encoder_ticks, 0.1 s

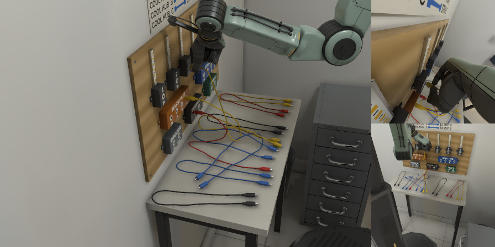R joints -46 14 100 -43 -109 103, 527 250 286, 27 11 -96, 39 -92 0, 0, tips 22 45 128, 24 69 130, 8 55 75, -14 52 67. Torso joints 822. Base. Camera -223 1052 780, 61 -59 -53, -72 -69 -6
1527,2203,3181,1560,813,3218,0,22,45,128,24,69,130,8,55,75,-14,52,67,822,0,0,2048

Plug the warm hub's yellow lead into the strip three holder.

1531,2214,3163,1562,822,3219,0,25,57,122,27,55,121,8,55,75,-14,52,67,822,0,0,2048
